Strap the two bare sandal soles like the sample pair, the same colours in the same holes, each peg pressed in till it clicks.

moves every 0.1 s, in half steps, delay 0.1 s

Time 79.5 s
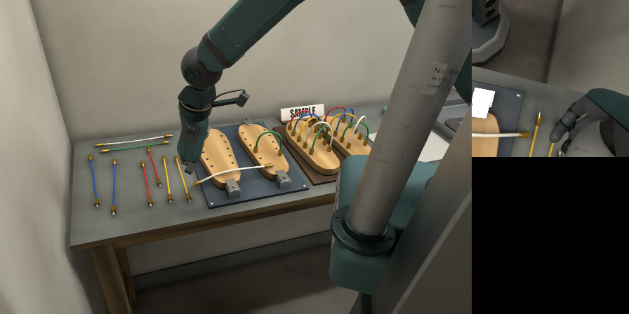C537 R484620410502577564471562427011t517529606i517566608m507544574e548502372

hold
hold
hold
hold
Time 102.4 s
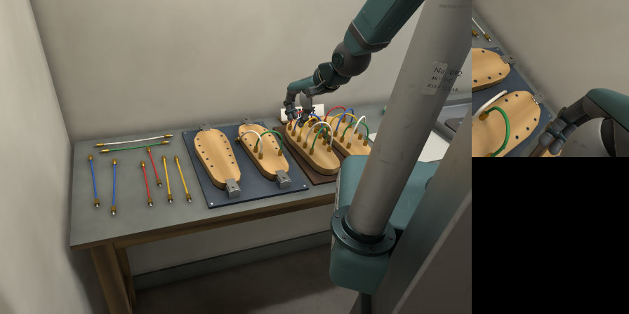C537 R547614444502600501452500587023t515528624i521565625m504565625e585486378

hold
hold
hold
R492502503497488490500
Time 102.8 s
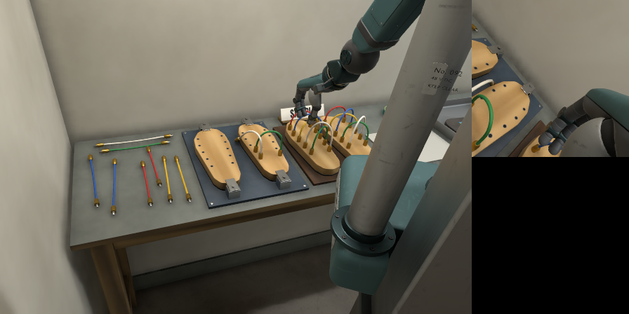C537 R552613446503600502455500589023t515528624i521565625m504565625e586486378

R483504504494476483500
R476506506493470478500
R475508503493468478500
R475506503493468480500
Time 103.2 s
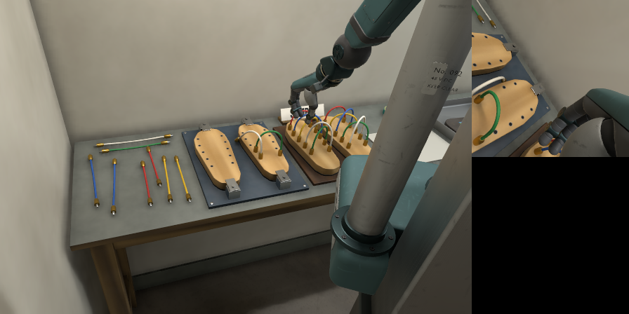C537 R550614447511599500446506584023t515528624i521565625m504565625e585487380

R476506501491468479500
R475504503493468480500
R475504503492468482500
R476502501492468482500
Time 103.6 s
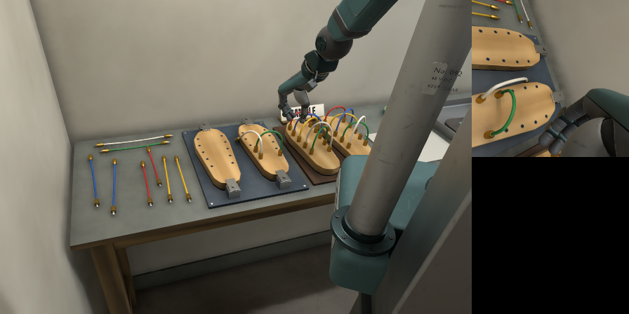C537 R545615448528596499428522566023t515528624i521565625m504565625e581489383

R476502501492466482500
R478502502492466482500
R478504502491466484500
R476502501491466484500
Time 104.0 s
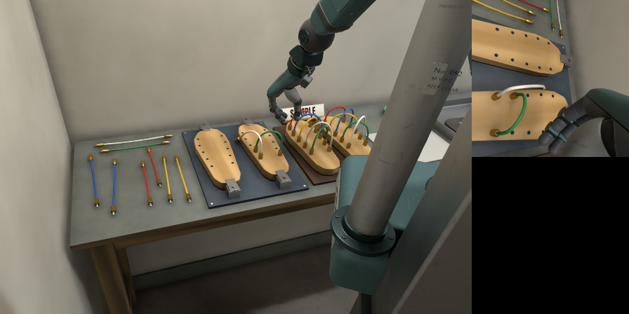C537 R541615449540592501418535546023t515528624i521565625m504565625e577492386

R478502502491466484500
R478502502491466486500
R478502502491466486500
R478502502491466486500
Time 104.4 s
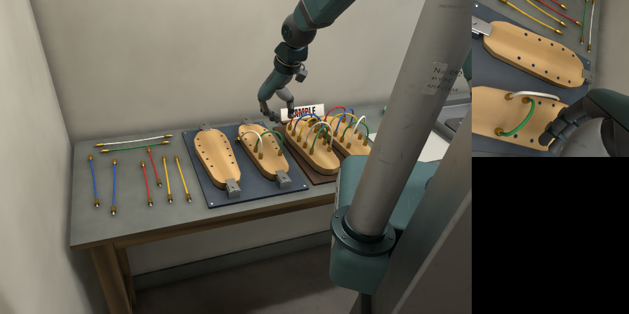C537 R537616449549587506414547522023t515528624i521565625m504565625e572495390

R478502502490466488500
R478502502488466487500
R480502503488466487500
R480502501487464489500
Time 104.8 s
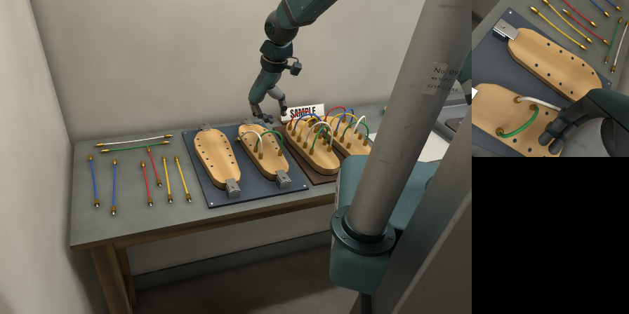C537 R533616450555583513417556497023t515528624i521565625m504565625e568500393

R480502503489464489500
R480500503488466491500
R480502503486466491500
R480502503486466491500
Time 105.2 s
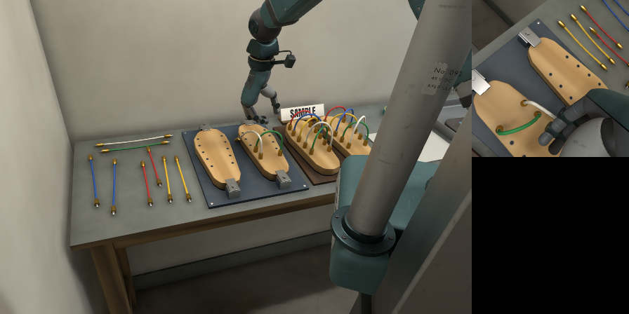C537 R529616451557580520426561472023t515528624i521565625m504565625e563504396

R480502503485466490500
R480500501484466492500
R480500501484466492500
R480500503485466494500
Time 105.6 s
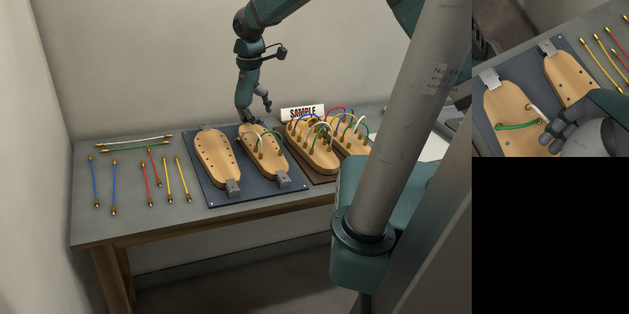C537 R524616452557578526440561448023t515528624i521565625m504565625e558510399

R480502503483466494500
R480502503483466494500
R480502503481466495500
R480500503481466495500
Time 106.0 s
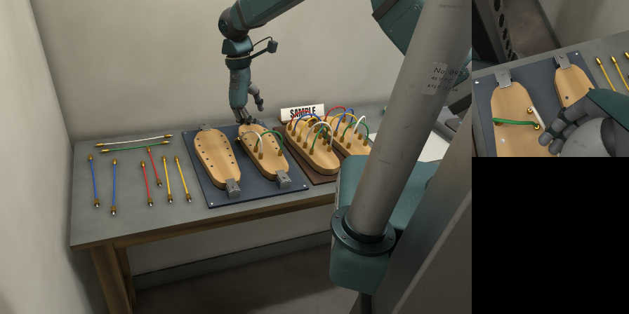C537 R520617452553579530458555428023t515528624i521565625m504565625e553517401

R480502503480468497500
R479504505480468497500
R479508505480468497500
R479516505477468498500
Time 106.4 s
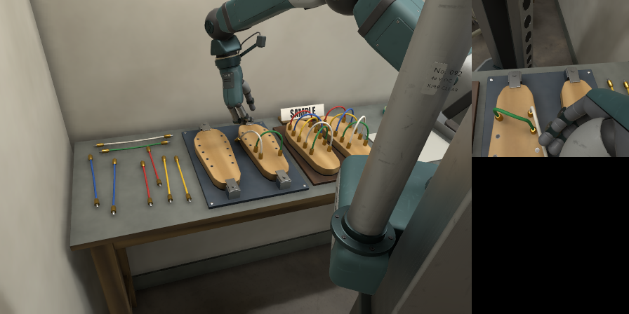C537 R515617453548582531479545413023t515528624i521565625m504565625e548526404

R480522503477468498500
R480528503477470500500
R479530505477470500500
R479534505477470500500
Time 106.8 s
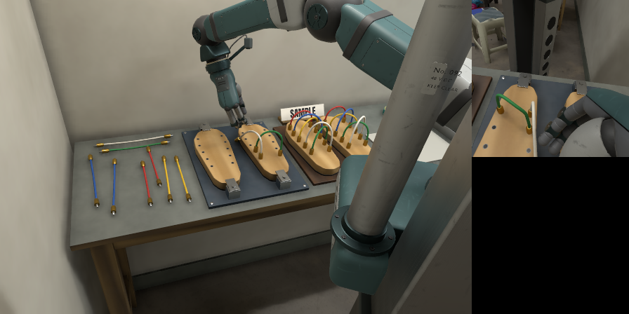C537 R511621454543586527500530405023t515528624i521565625m504565625e544540407

R479532505477474500500
R487522501485484501500
hold
hold
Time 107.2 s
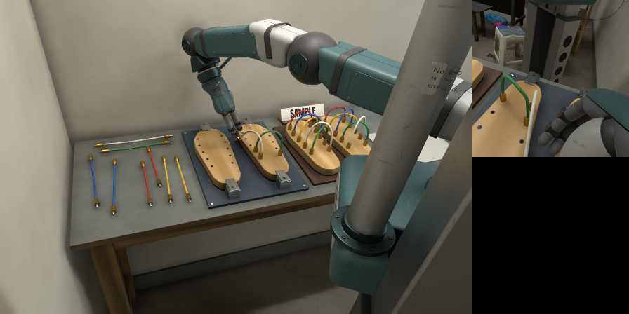C537 R507628455539590521517515403023t515528624i521565625m504565625e540561409

R500498500500500500500
hold
hold
R504516500509510499500
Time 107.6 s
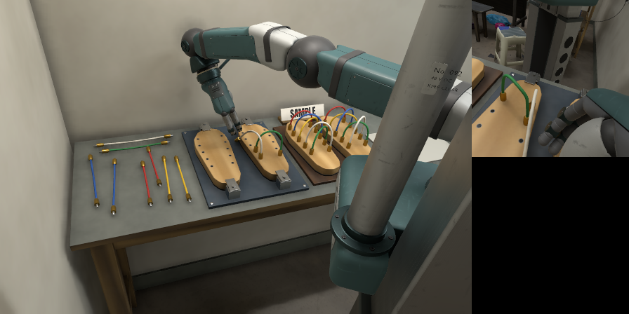C537 R507628455538590521518515403023t515528624i521565625m504565625e540562409

R508532501515518499500
R514538503515520499500
R519536505511516500500
R521528506506510500500
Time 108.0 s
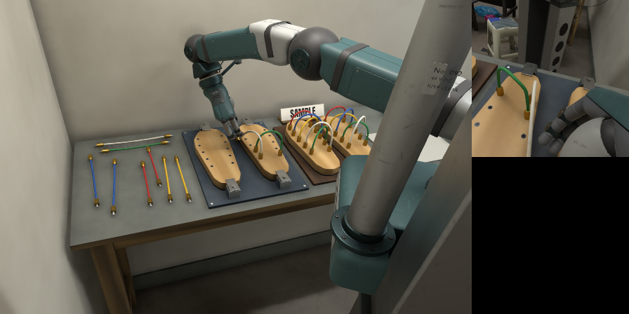C537 R508633455541588524509522403023t515528624i521565625m504565625e541557409

R519520505
R511510504
R504504501500500500500
hold
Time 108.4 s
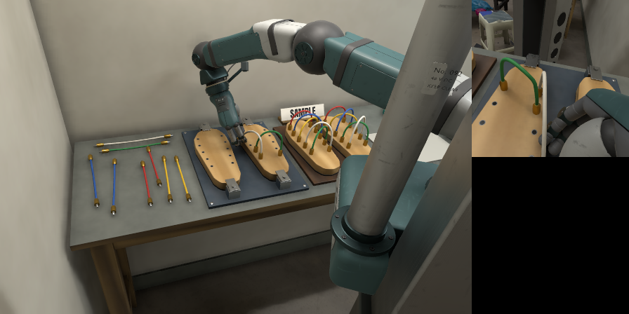C537 R512637456542587524504525403023t515528624i521565625m504565625e542555411

hold
Rt500504500i500497500m500497500
Ri501497500
Rm500496499
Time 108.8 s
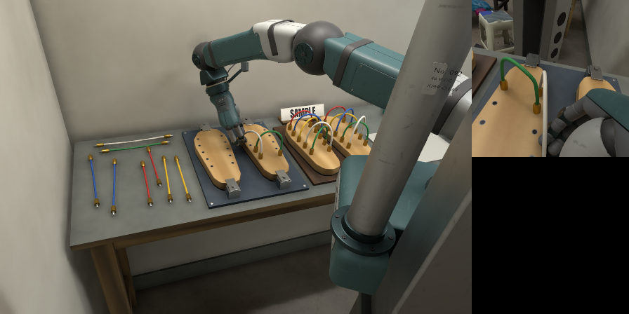C537 R512638456542587524504525403020t515529624i521564626m504564625e542555411

Rt500504500i500497500m500496499
Rt500504500i500497500m500496499
Rt500505500i499497500m500496500
Rt500505500i500496499m500496499
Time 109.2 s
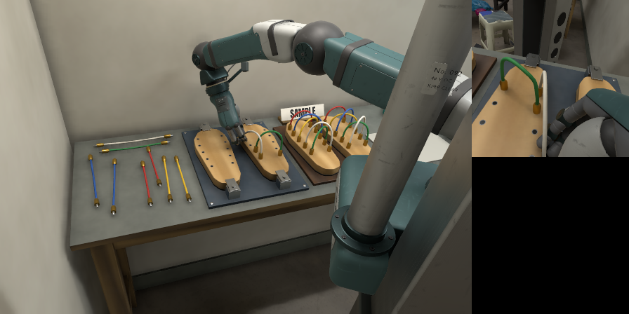C537 R512638456542587524504525403011t515534624i522560626m504559624e542555411

Rt501505500i499495499m500496499
Rt501505499i500495498m500495498
Ri499496499m500496499
Ri500496499m500496499
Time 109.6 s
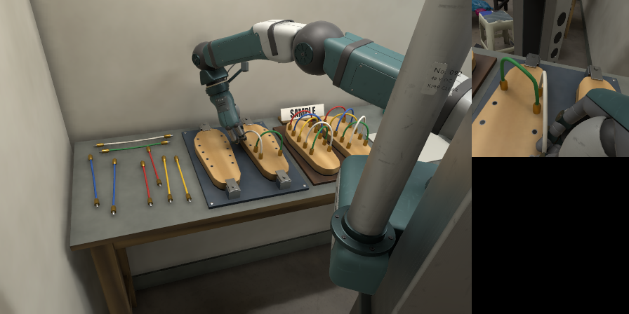C537 R512637456542587524504525403002t516538625i521556624m504554623e542555411

Rm500497499
R502496501i500495499
R502482501i499495498
R502466501504504501500
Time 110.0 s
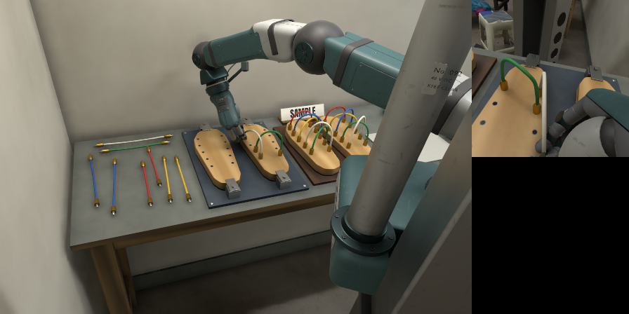C537 R512637457542587524504525403000t516538624i522554624m504551622e542555411

R505458498512510502500
R509456493519518505500
R512462492525524507500
R514470491525526507500
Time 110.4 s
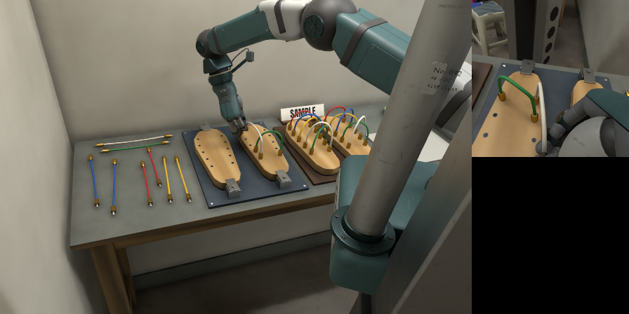C537 R513629456542586529495534406000t516538624i521553624m504551622e544542409

R514476492525528507500
R514478492524528509500
R515478495524530511500
R516476493524530511500
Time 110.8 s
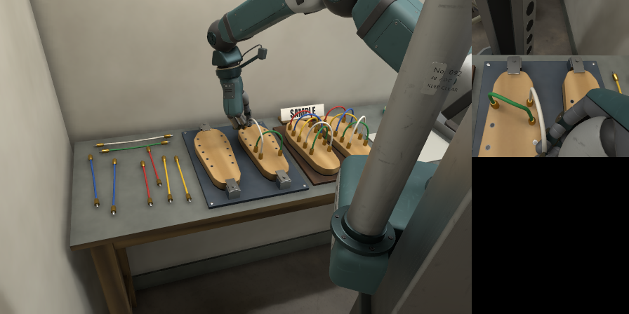C537 R516624454544582536474550417000t516538624i521553624m504551622e549526404

R514476492523530513500
R514478492521528512500
R513478494520530514500
R513478494520530514500
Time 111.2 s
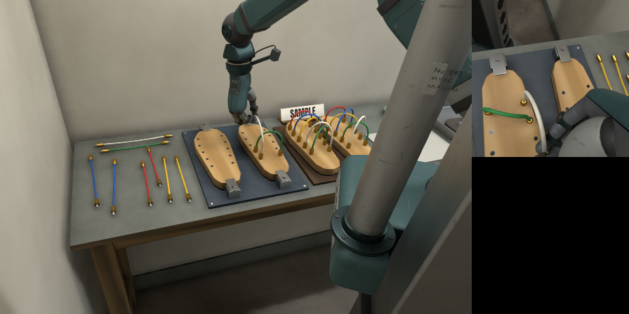C537 R518619453545580539453558434000t516538624i521553624m504551622e555513399

R514476492520530516500
R514476492518530515500
R511478494517530517500
R511480494516530519500
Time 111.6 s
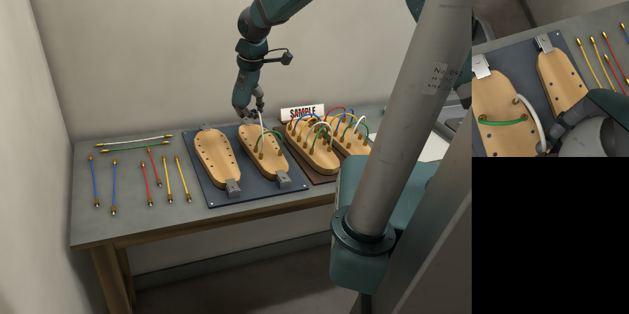C537 R521614452544580540434560454000t516538624i521553624m504551622e561504393

R514484492516528519500
R514488491516528521500
R512492490515528523500
R512496490517526524500
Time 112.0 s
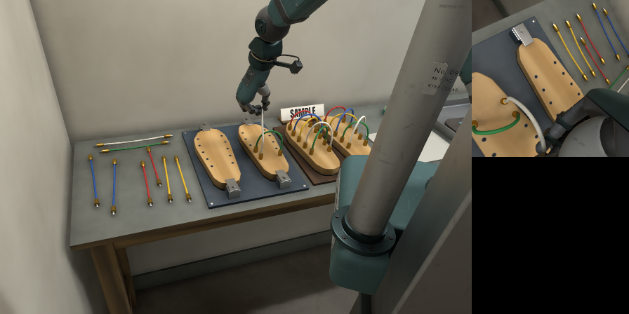C537 R523612450541581541419553477000t516538624i521553624m504551622e567497387

R512498490516524525500
R512502490516524525500
R511502489513524527500
R512502490513524527500
